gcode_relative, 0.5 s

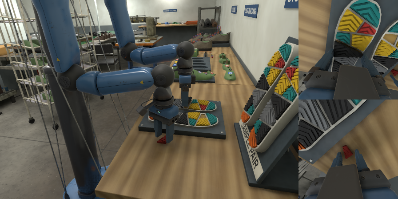R 404 -200 19, 0 0 -100, 87 -49 0, 42. L 451 63 48, 0 0 -100, 13 -99 0, 89. Base. Camera 525 -781 432, -25 88 -41, 97 26 -5

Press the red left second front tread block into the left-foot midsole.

T1 G91 G1 X0.3 Y-1.0 Z-7.7 A0.0 B0.1 C-0.5 S19.7
T2 G91 G1 X-1.1 Y0.5 Z-7.3 A0.0 B0.0 C-0.3 S77.0
